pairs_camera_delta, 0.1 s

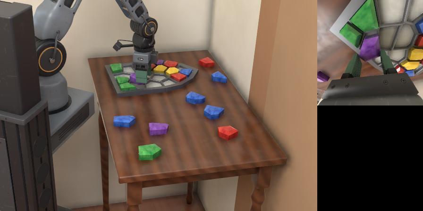R -52 -105 1852, -2 86 51, 21 -49 85, 50. Base. Camera 1680, 3 -86 -50

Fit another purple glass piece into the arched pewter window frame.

position x=+0 y=+5 z=+3 grip=-7 | base forward=+0 left=+0 turn_left=+0.0
